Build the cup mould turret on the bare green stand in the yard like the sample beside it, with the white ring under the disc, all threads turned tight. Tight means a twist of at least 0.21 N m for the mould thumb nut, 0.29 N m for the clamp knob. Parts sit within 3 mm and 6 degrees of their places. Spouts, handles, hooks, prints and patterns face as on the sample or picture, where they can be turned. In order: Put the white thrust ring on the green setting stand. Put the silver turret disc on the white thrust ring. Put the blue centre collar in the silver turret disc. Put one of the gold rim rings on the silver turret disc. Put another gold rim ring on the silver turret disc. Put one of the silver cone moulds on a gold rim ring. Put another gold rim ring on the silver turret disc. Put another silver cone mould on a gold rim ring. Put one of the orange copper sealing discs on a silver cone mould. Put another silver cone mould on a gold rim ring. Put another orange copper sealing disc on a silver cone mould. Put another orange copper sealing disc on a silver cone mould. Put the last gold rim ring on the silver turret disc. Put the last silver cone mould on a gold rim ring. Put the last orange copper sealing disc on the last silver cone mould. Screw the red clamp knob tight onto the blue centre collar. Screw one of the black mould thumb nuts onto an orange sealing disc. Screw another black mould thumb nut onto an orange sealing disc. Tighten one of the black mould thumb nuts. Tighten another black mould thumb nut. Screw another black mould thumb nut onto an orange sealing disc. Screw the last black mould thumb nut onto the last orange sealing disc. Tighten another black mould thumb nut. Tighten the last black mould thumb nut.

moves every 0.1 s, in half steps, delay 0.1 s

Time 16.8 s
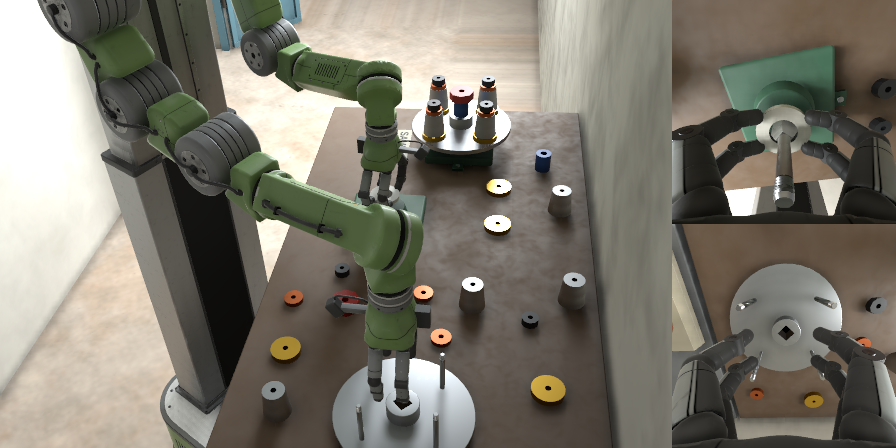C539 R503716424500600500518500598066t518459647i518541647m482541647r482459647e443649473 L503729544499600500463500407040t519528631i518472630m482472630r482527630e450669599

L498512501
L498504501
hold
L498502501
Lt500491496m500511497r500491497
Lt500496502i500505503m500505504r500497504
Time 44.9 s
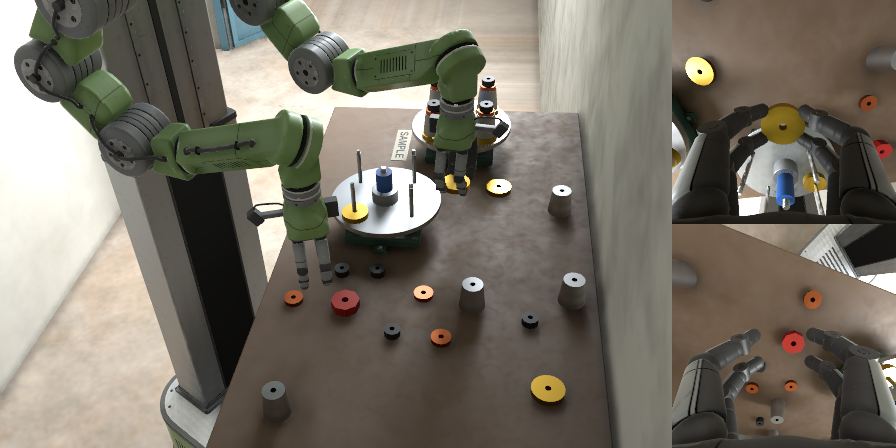C539 R469713472500600501485499599050t519467646i518533646m482533646r482467646e402663508 L532706531501600500463500407032t519523646i518475646m482474646r482523646e473666577

R459530374 L394436489
R459530374 L408454495
R460528378 L427482505
R462528387 L445504511
R469526407 L465518509
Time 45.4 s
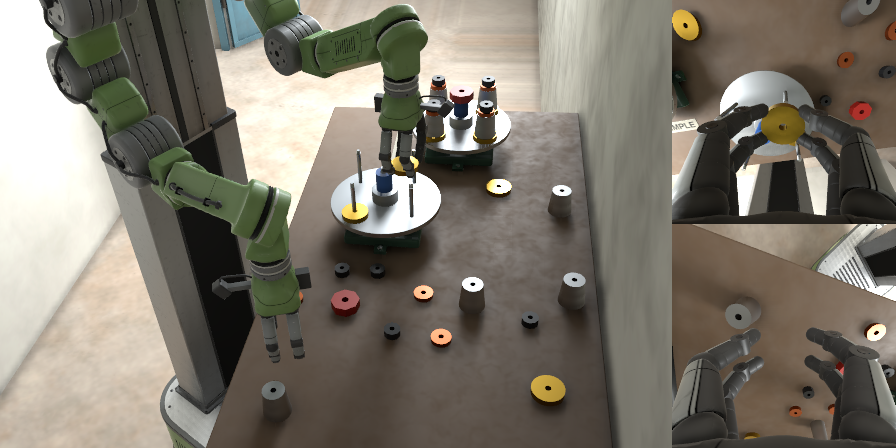C539 R459721441500600501485499599050t519467646i518533646m482533646r482467646e409664499 L511698531501600500463500407032t519523646i518475646m482474646r482523646e463662585

R478524429 L481520506
R486522457 L493512504
R493518477
hold
Le492468509
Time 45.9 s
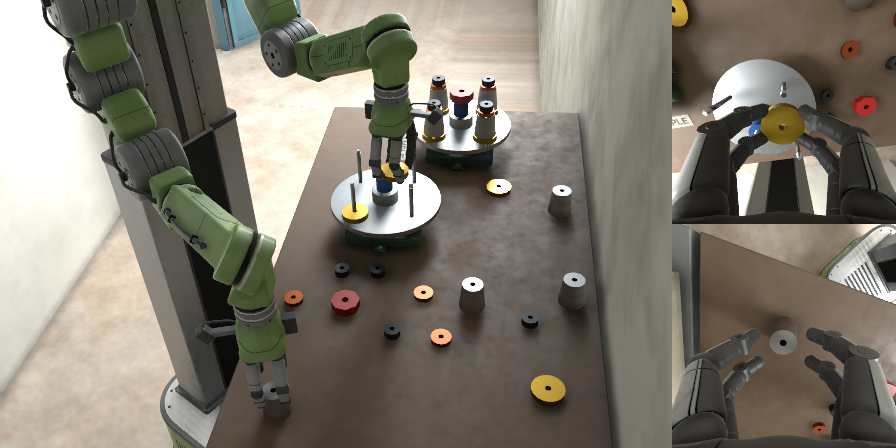C539 R456726430500600500485500599050t519467646i518533646m482533646r482467646e411665493 L509701531500600500463500407032t519523646i518475646m482474646r482523646e462663587

Le492468509
Le492468509
R498500501
hold
L498500501
R498498501 L500500503
